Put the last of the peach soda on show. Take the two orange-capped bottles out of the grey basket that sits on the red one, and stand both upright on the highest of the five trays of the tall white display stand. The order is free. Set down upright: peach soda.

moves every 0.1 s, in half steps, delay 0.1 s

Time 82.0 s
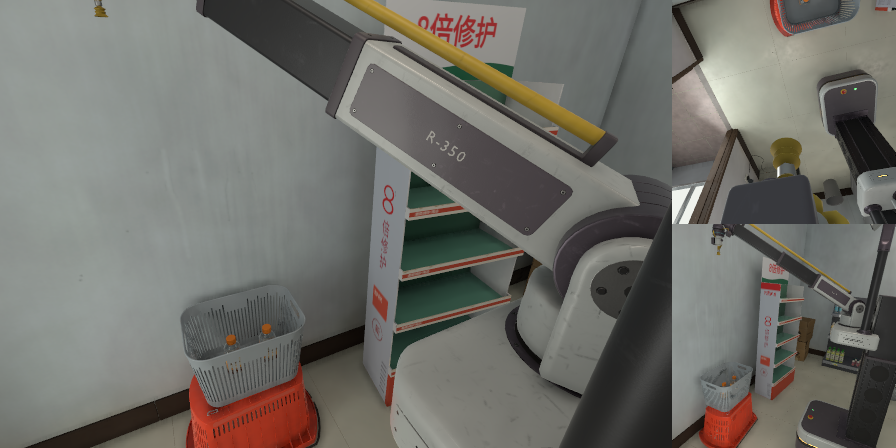C525 R385480451500600500588500547040e404443438

hold
R504510501
R507526505500502500500
R515550512501506503500
R524576517502508507500
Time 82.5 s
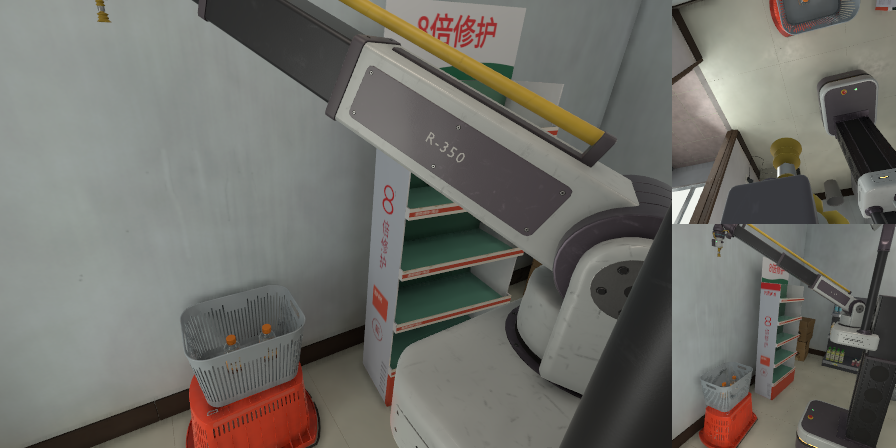C525 R386485452499600500589500545040e406448439

R531596520504510512500
R533608521507514515500
R534610523509516516500
R534612523512516519500
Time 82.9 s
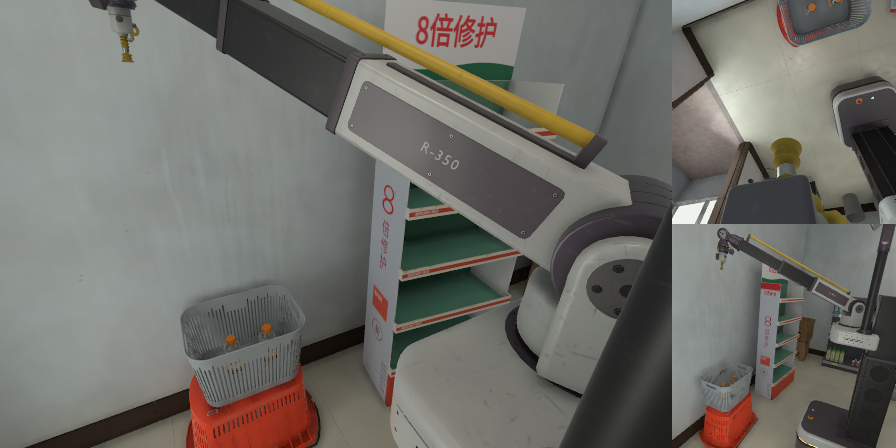C525 R393506456490599505593507537040e416467440

R533612525514516520500
R534612523514518520500
R534612523512518519500
R534612523511518517500
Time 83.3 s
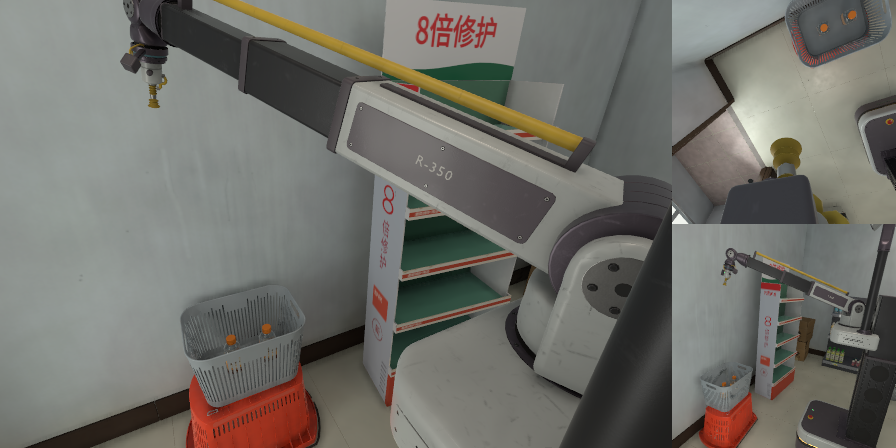C525 R399529461478596516595517527040e429489439

R534610523508518514500
R533610525505518510500
R534612523502520507500
R534612523498520506500
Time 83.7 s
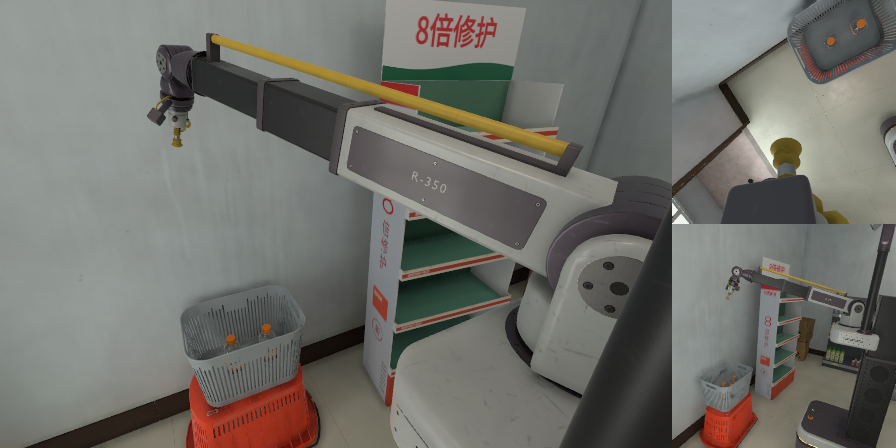C525 R406552466473594523596524515040e438511439

R534610523496520505500
R533610525495520502500
R534612523495520502500
R534612523497520503500
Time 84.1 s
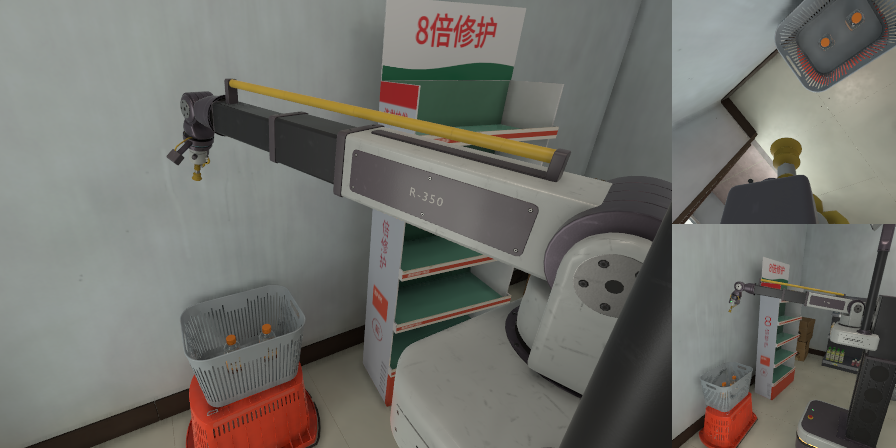C525 R413575470474594523596527501040e444530443

R534612523496520505500
R534612523496520505500
R532612524497520503500
R533612525497520503500
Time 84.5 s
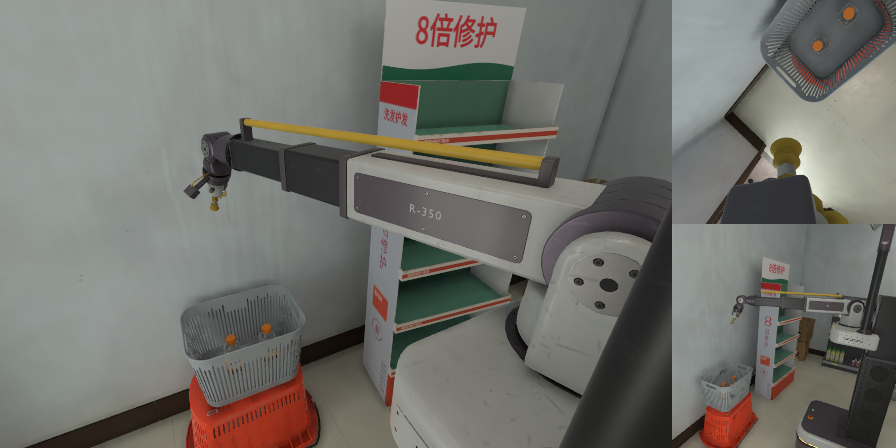C525 R420597475474594525595529487040e450550446

R533612525495520502500
R532612522495520502500
R532612522497518503500
R534612523497518503500
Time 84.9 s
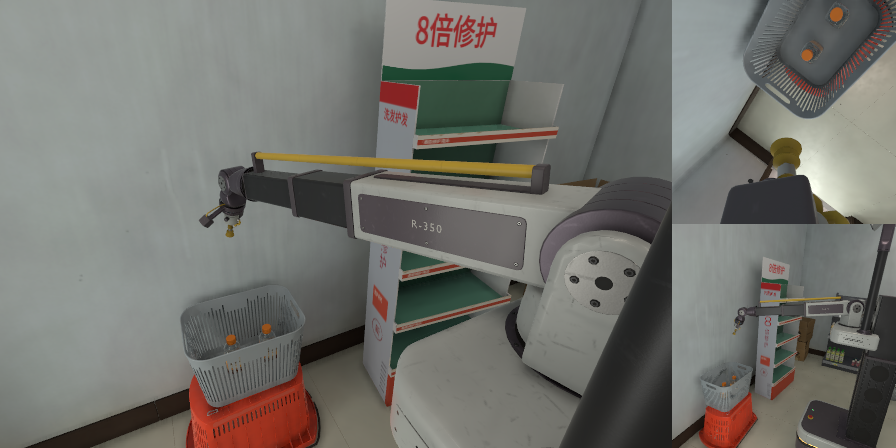C525 R426620480476594525591531473040e455570450

R533610525496518505500
R532610524496518505500
R532612524497518503500
R530612524497518501500
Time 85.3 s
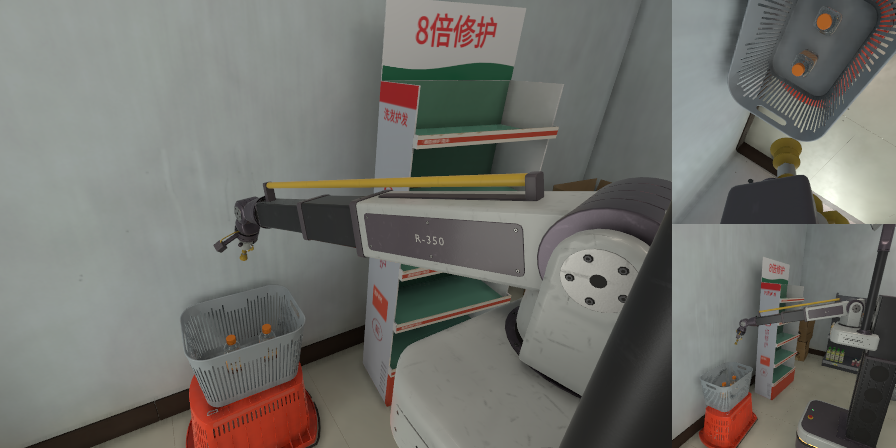C525 R433643485476594526586532461040e460590455

R530612524497516501500
R529614526496516500500
R527614525494516500500
R525614526494514500500
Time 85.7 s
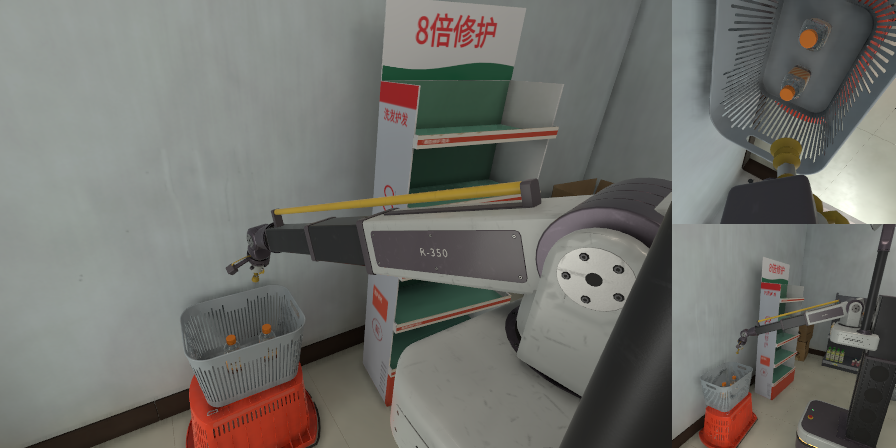C525 R438666490479594525581531450040e463611460

R525612526494512498500
R523612525496510499500
R519610524496508499500
R514604524498506499500
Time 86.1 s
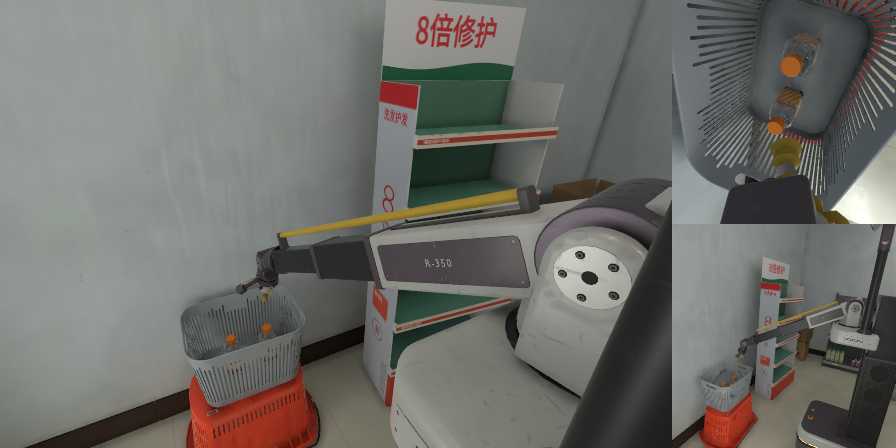C525 R443689495481595524577529444040e465631466

R509588522498504499500
R503562516
R498534510
hold
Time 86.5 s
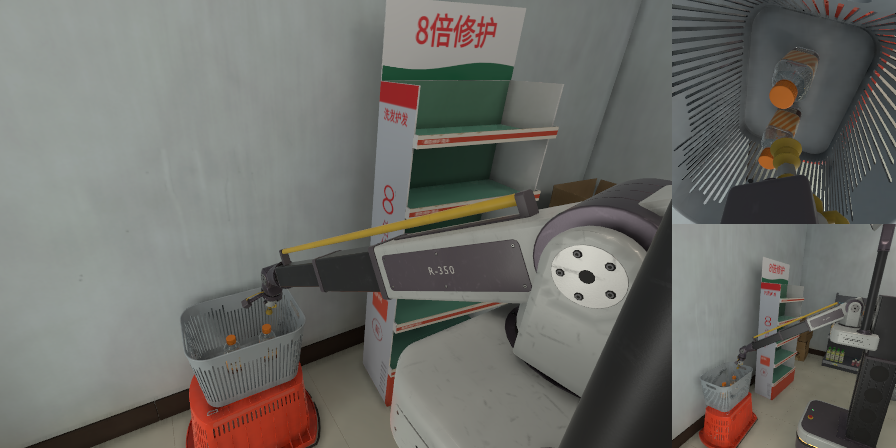C525 R444702499482596523576528442040e465644471

hold
hold
hold
R500502500
R497514501
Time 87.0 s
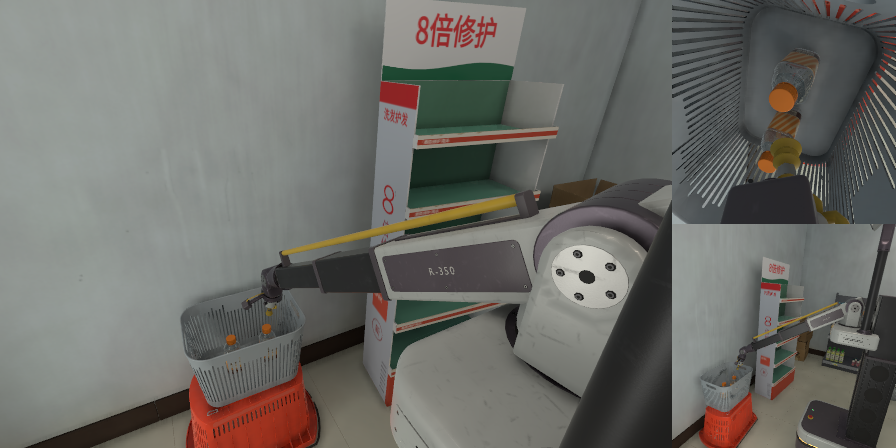C525 R444703499482596523576528442040e465644471

R495528502
R491546507
R487558512500500500460
R486560516
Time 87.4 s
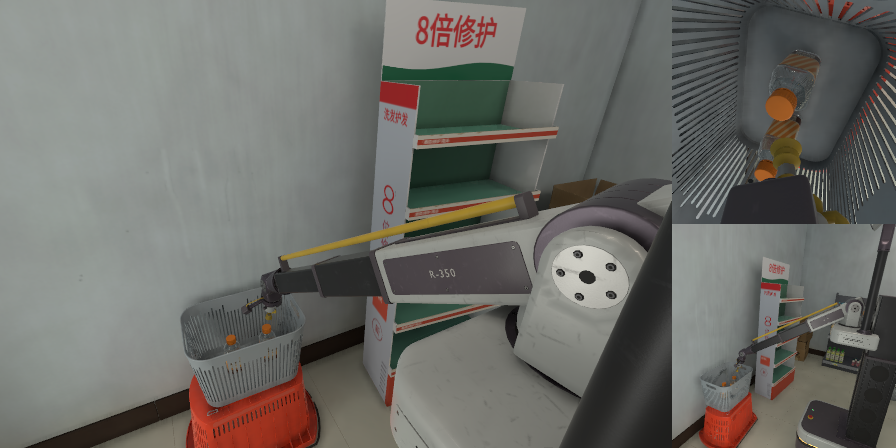C525 R442711500482596523576528442040e463652472

R488552515
R489540513
R491530512
R492522510
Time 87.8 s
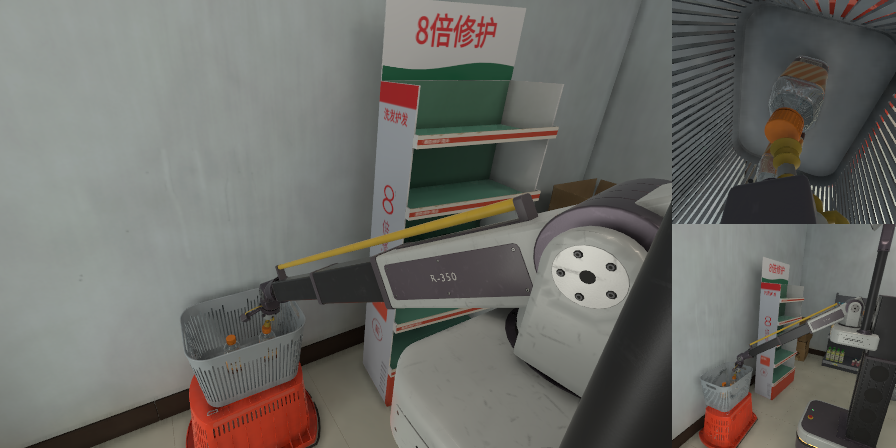C525 R440720503482596523576528442000e461660475

R495518509
R495516509
R495514507
R497510503
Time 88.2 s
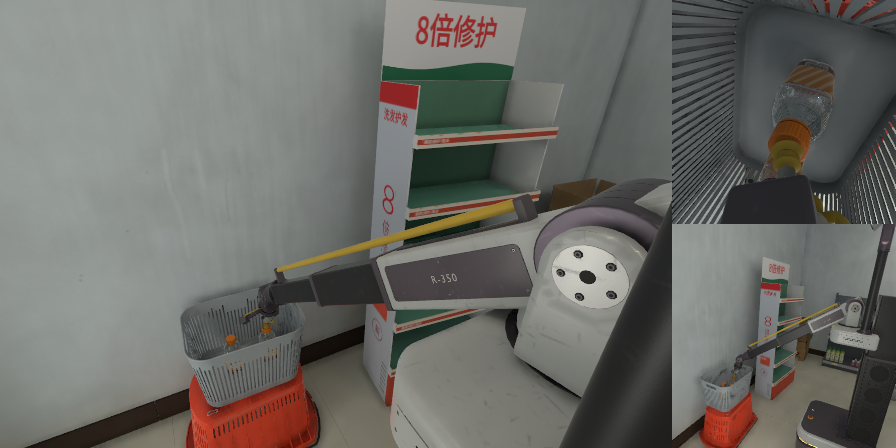C525 R438723505482596523576528442000e460663477

hold
R500504500
hold
hold
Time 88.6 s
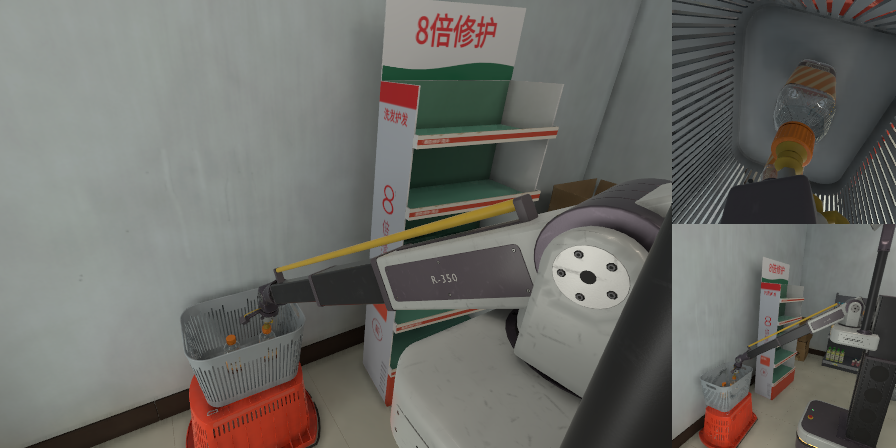C525 R438724505483596523577527442000e459664477

R501492498
R503480497
R505456493
R508436490
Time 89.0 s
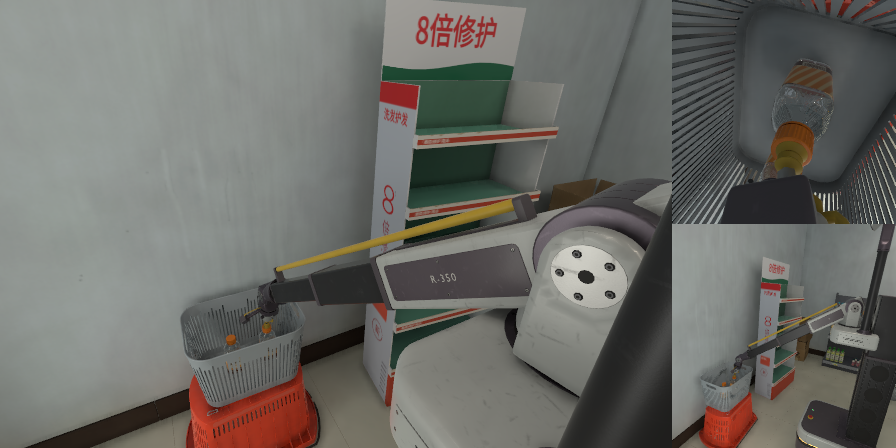C525 R439720504483596523577528442000e460660476

R513414483503500503500
R518402479
R527390474503502503500
R529388472503502503500
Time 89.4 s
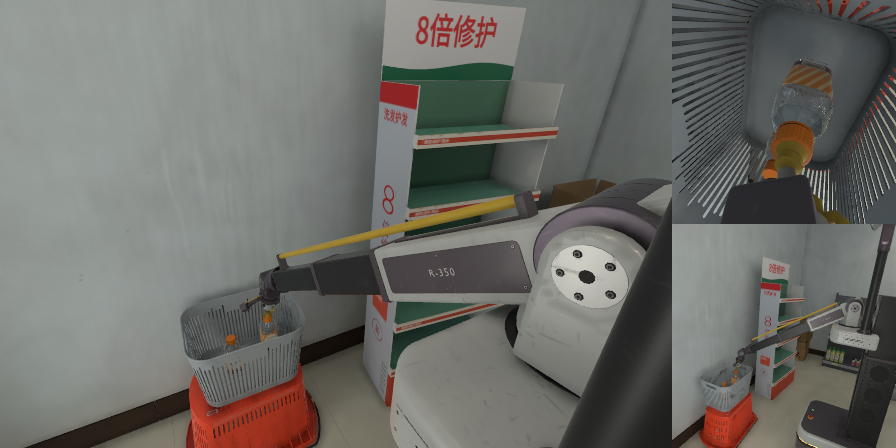C525 R442701500481595524576530442000e464643471

R533388469505500504500
R533386469506500502500
R537388469504502501500
R541388470503502503500
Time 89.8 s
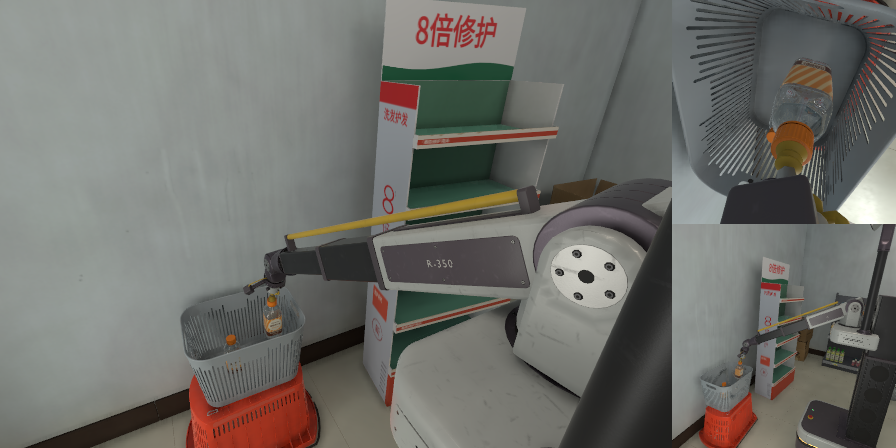C525 R449679494480594527575532442000e472622463

R548392473503504503500
R551392476
R559394479502506501500
R564398483500506500500
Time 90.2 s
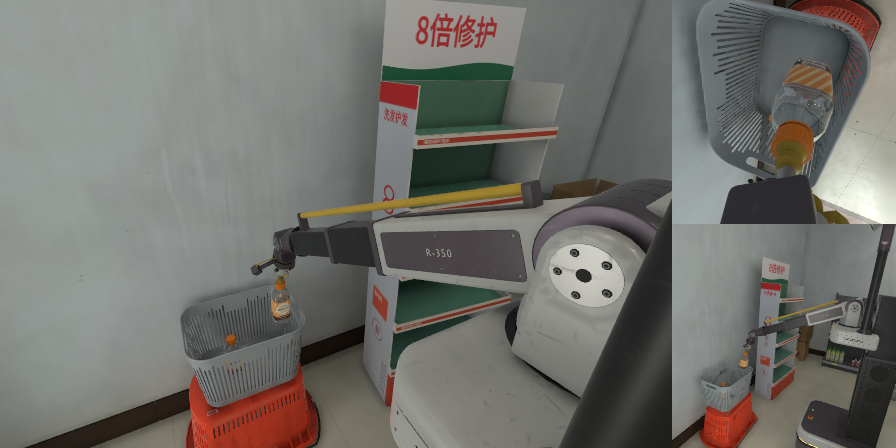C525 R460658489480594528573533441000e483603457

R568400484500508500500
R571402486500508500500
R575404487500508500500
R575406487500508500500
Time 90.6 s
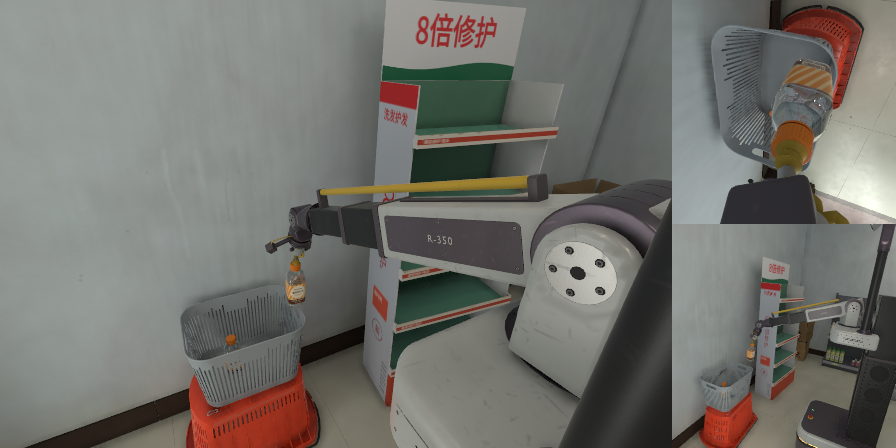C525 R474638486482594529570533437000e495585452

R577406488500510500500
R576406490500510500500
R578406490500510500500
R577408492500510500500
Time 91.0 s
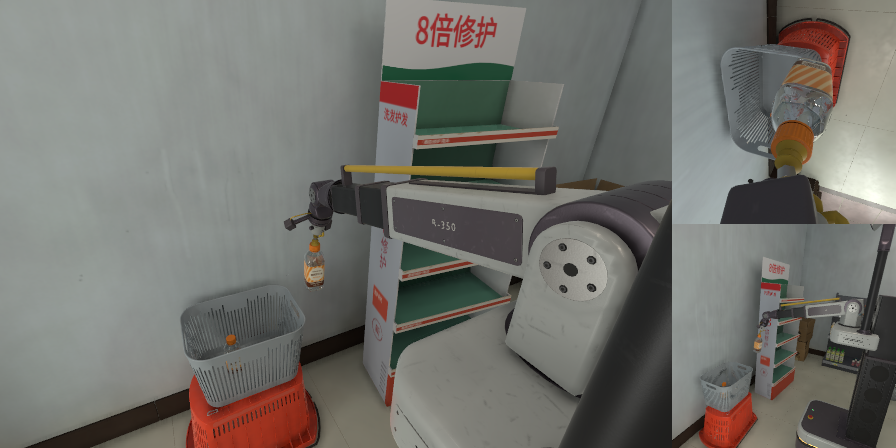C525 R490619484484594529566532432000e509568449

R577408492500512500500
R577406494500512500500
R575408493500512500500
R577406494502512501500
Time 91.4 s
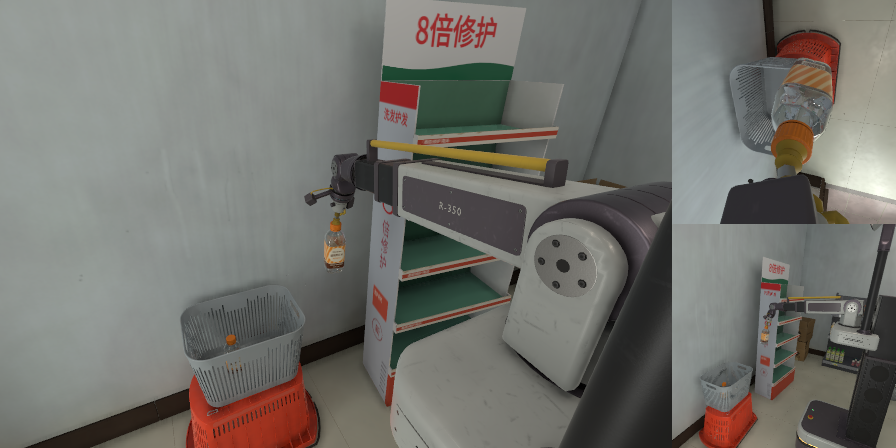C525 R505601483487595529560531426000e522552446

R577406494502512501500
R579406493500512500500
R577408492500512500500
R577408492500512500500
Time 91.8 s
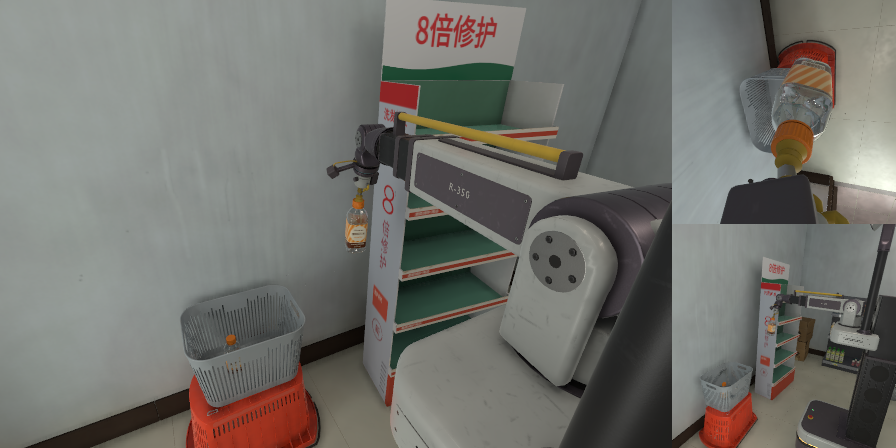C525 R521582481489595530553531422000e534537443

R581408489500514500500
R583410490500514500500
R581412489500514500500
R581412489500514500500
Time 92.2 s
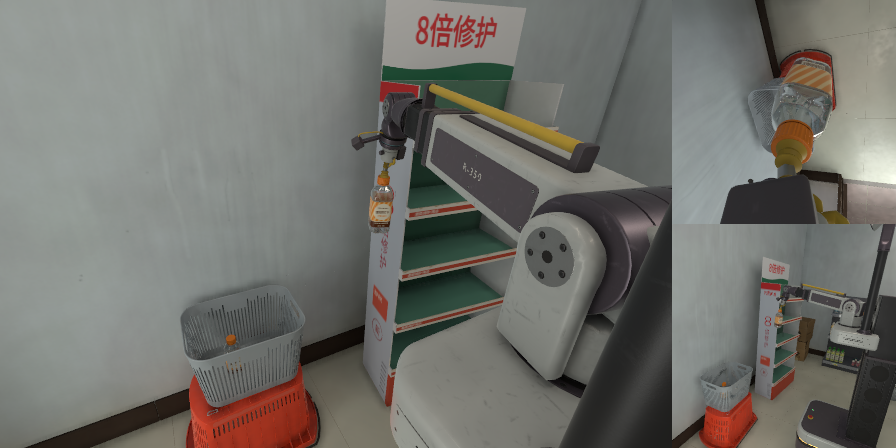C525 R537564479492595530546531417000e547522440

R582410492501514498500
R582410496501514498500
R580408502500516500500
R577408505502516501500
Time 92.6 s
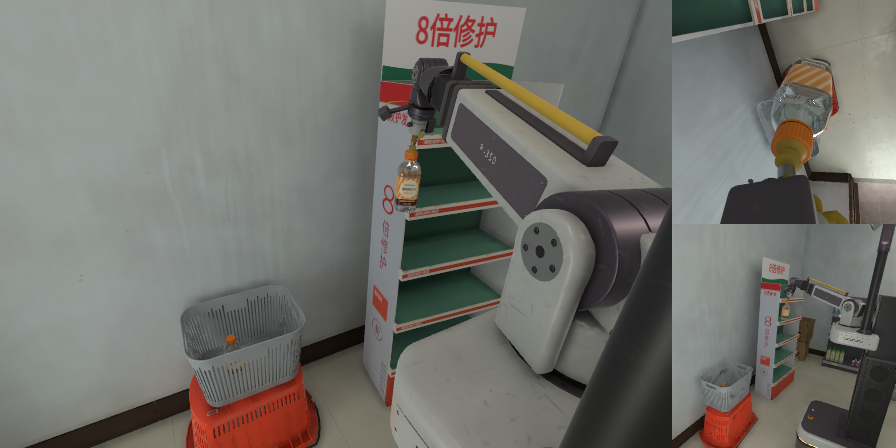C525 R554546477495595531537530412000e559507439

R576406513502514501500
R573404521501514498500
R570402530501514498500
R567402537503512499500
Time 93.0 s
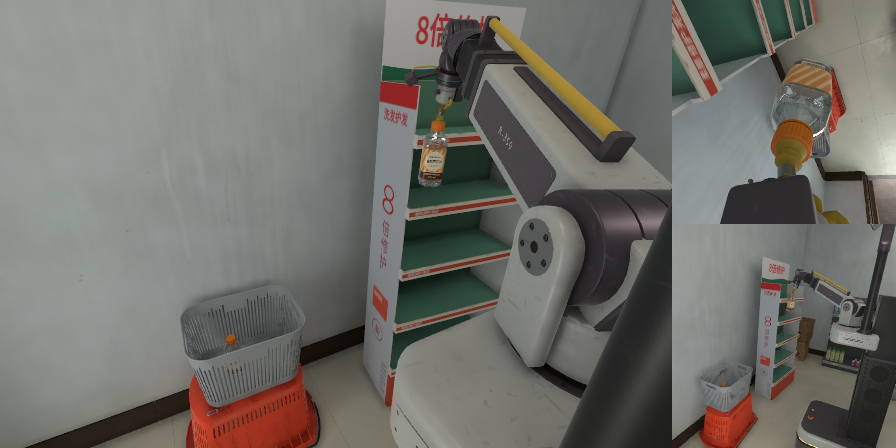C525 R569527481499595531528530409000e570491442

R564406545502512501500
R564408553502512501500
R560412563502510501500
R560418569504510500500
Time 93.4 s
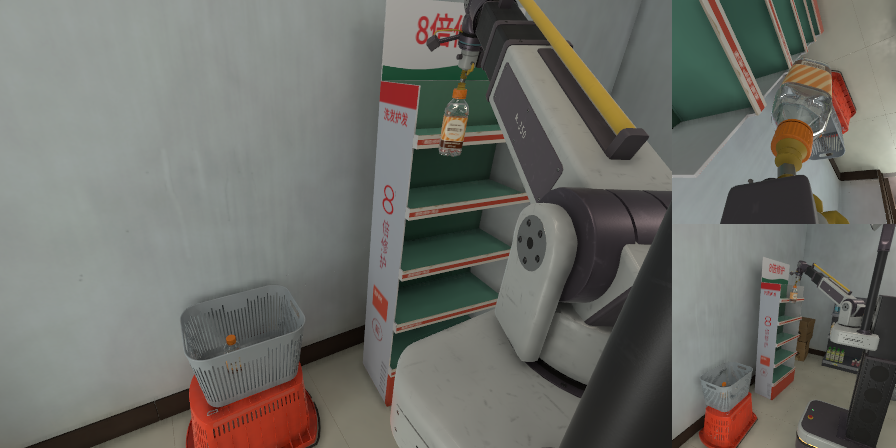C525 R582509491500595532521531407000e580475453

R559430577504510500500
R560438586503508499500
R559452594503508499500
R559466600504508500500
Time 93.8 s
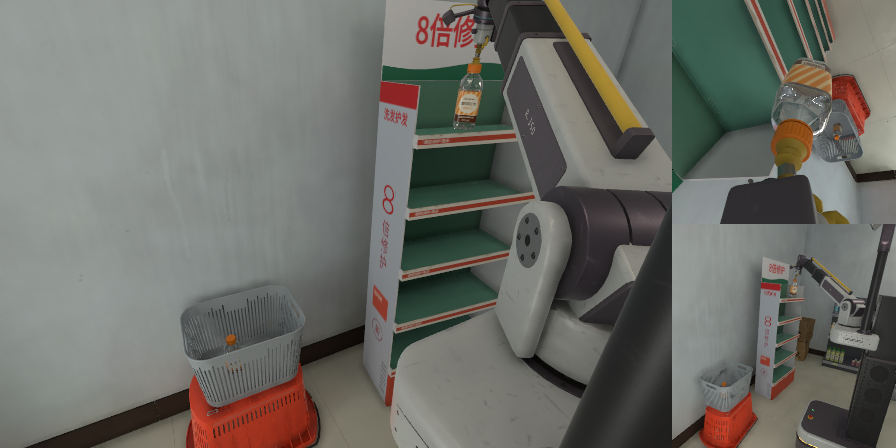C525 R594497508503594533515532407000e590463470

R556482604503506499500
R555494605500506500500
R552508607496506500500
R552518607493504502500
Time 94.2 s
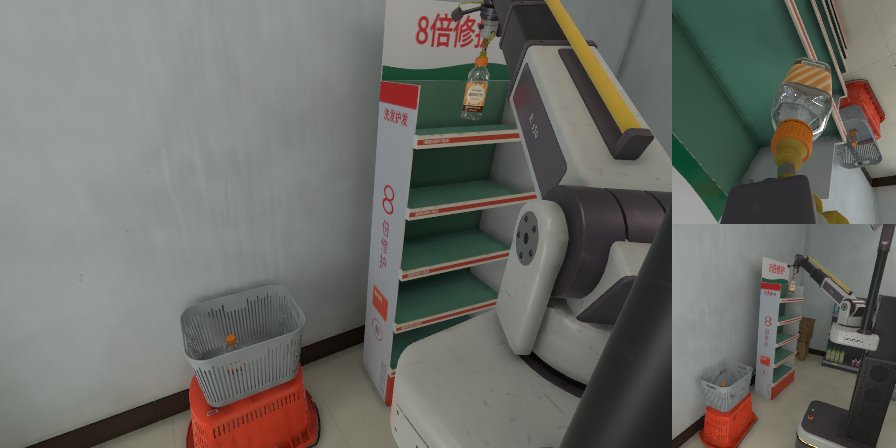C525 R605496529504595532511531406000e599461491

R550528601490504503500
R546534596490504503500
R537536586491504501500
R531536573493502502500
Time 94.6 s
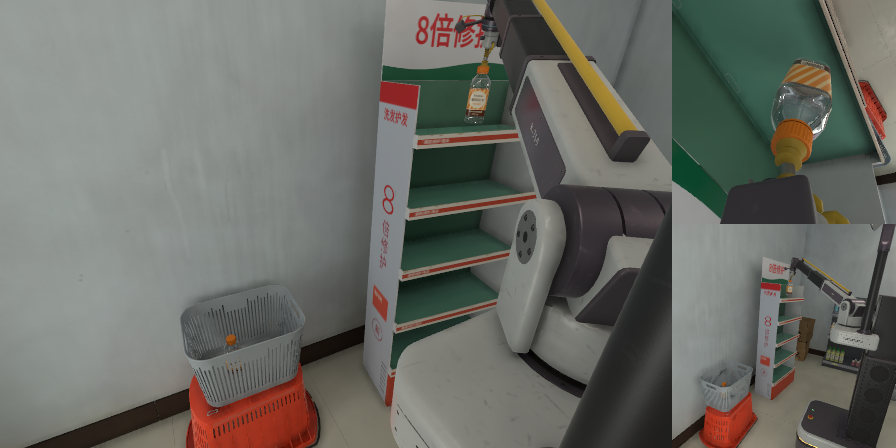C525 R614502549503597525508524403000e608465514

R526536556496502500500
R521532542
R512526526500500500500
R504520512
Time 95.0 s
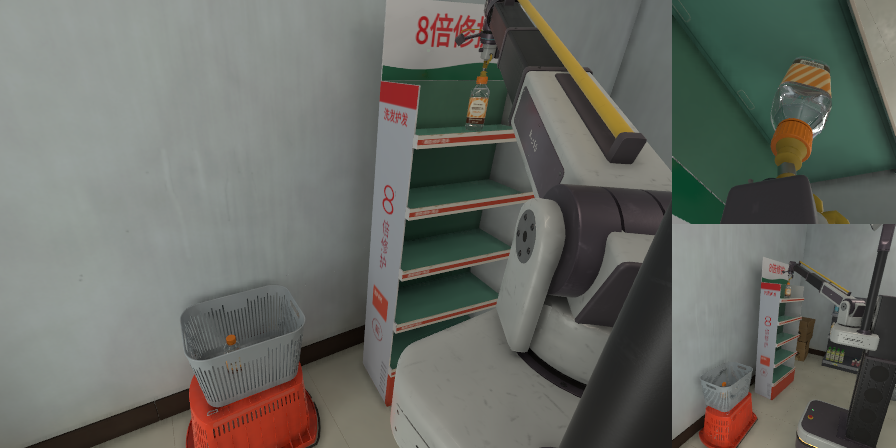C525 R618510558503597522507522403000e612471524

R500510504
R500502500
hold
hold
